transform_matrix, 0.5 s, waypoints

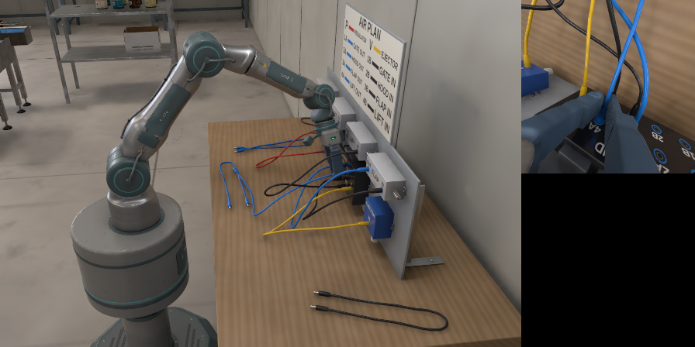R 659 67 912, 24 -31 -92, -10 93 -34, 10. Base. Camera 415 -1222 1663, 0 87 -50, 100 -1 -1
matrix: -0.965 -0.101 0.243 0.659 -0.175 0.935 -0.309 0.067 -0.196 -0.341 -0.919 0.912; gripper: 0.010
base: 0.000 0.000 0.000

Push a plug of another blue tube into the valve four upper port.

matrix: -0.965 -0.102 0.241 0.660 -0.176 0.934 -0.310 0.067 -0.194 -0.341 -0.920 0.912; gripper: 0.020
base: 0.001 0.000 0.000
